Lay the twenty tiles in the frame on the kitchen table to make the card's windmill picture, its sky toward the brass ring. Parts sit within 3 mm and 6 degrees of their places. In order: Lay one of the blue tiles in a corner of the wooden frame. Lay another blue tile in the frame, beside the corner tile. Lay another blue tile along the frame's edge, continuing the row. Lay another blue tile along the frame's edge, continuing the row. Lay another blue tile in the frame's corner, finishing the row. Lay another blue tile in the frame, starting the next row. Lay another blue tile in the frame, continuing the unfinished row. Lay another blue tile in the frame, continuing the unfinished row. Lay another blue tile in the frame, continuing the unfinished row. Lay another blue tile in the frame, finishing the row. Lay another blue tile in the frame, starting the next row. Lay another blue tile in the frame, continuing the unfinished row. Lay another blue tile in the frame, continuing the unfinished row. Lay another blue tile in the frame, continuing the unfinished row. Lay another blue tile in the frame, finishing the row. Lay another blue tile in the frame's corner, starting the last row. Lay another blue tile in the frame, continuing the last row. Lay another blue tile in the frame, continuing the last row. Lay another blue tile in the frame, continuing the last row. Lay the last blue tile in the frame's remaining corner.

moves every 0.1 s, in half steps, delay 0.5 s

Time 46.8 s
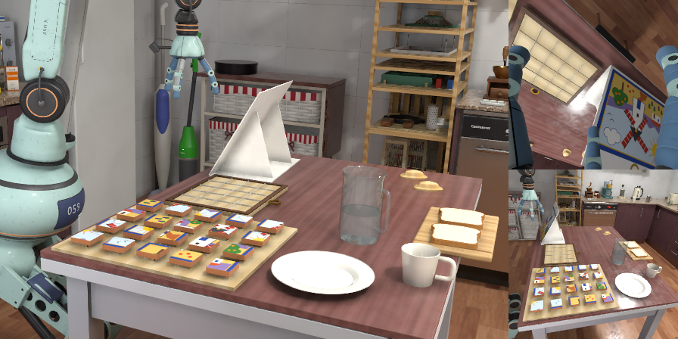C515 R455562695501600500522500598142t500418647i571541647m429541647e372477680

hold
B501498500
B504492500
B508485500
B511478500
B513473500
B515469499
B516468499
B515469500
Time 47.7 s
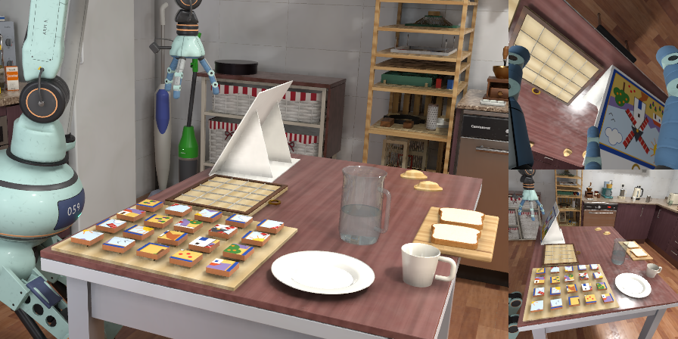C515 R455562693501600500522500598142t500418647i571541647m429541647e373477678

B514472500
B512476500
B509482500
B506489500
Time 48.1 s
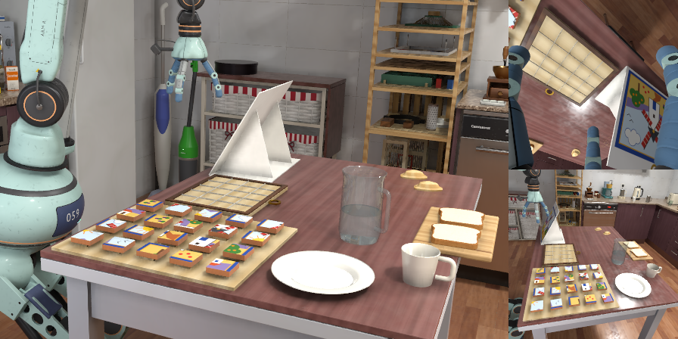C515 R459562679501600500522500598142t500418647i571541647m429541647e376477666

hold
hold
hold
hold
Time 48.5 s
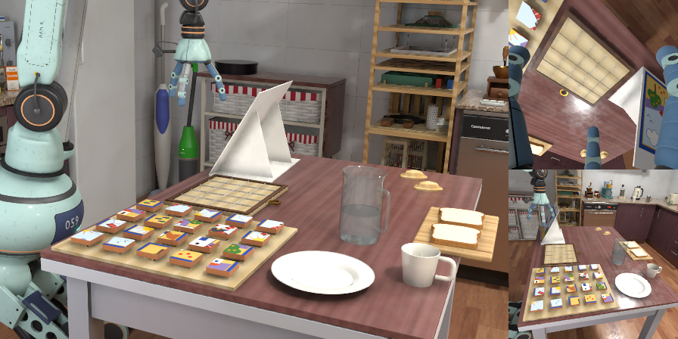C515 R462562666500600500522500598142t500418647i571541647m429541647e379477652

hold
R498504490t500507500i494497500m506497500
R495506481500502500500t500512500i490494500m510494500
R491510464500506500500t500511500i490494500m510494500
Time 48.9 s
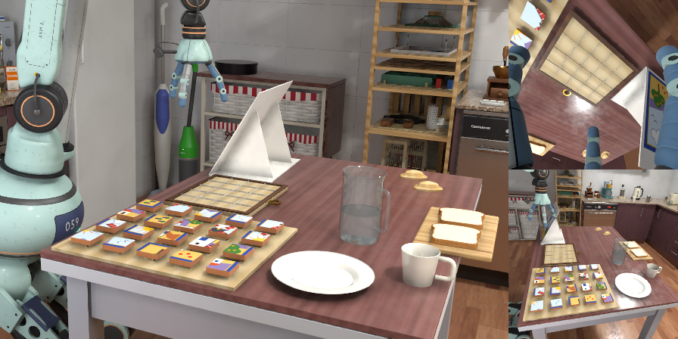C515 R462562665501600500522500598142t500418647i571541647m429541647e380477649

R489516450500508500500t500509499i491495499m509495499
R485520437500512500500t500506500i491495500m509495500
R484524426500514500500t500505500i490495500m510495500
R480526418498516499500t500505500i490494500m510494500
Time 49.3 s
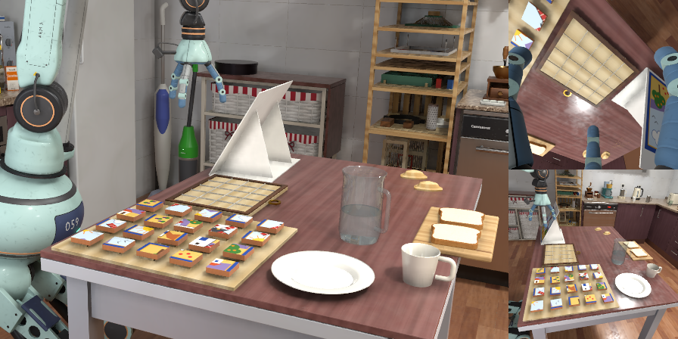C515 R462563663500600500522500598139t500423647i567539647m433539647e379477649

R479528415497518501500t500507500i490494500m510494500
R482530414497518501500t500508500i490494500m510494500
R481530416499518502500t500508500i490494500m510494500
R481532416498518499500t500508500i496497500m504497500
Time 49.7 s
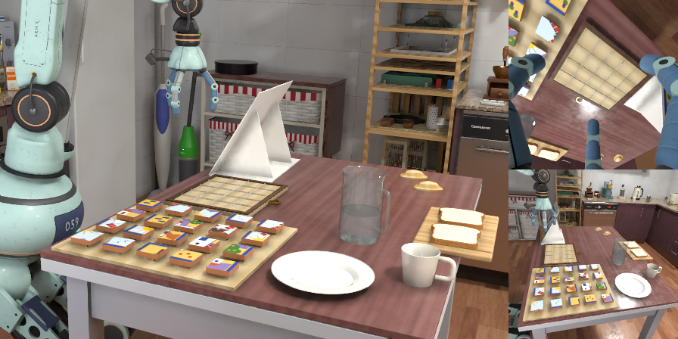C515 R459566651500600501529499596112t500435647i555532647m446532647e377476650

R481536416498518499500t500509500i496497500m504497500
R481536421497518501500t500509500i497498500m503498500
R482538419497518501500t500502500i495497499m505497499
R483540421497518501500t500514497i479488494m521488494
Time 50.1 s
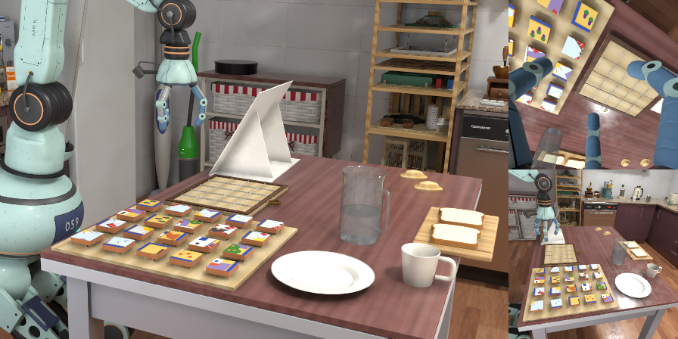C515 R455573632500600501542499591087t500443647i542525647m458524647e377476651

R482544423497518501500t500505499i495497499m506497499
R482550423498518499500t500519496i483491494m517491494
R484554426498518499500t500497502i510506503m490506503
R486560431497518501500t500495502
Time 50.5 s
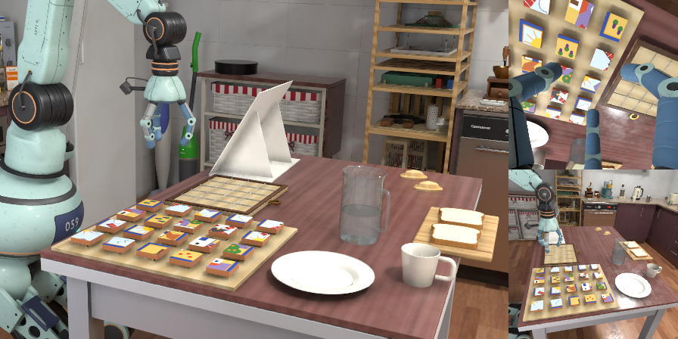C515 R451581614500600501554499584072t500454647i537521647m463521647e383477651

R487564438497518501500
R489566450498518499500t500497500
R492566462498514499500
R495560476497512501500
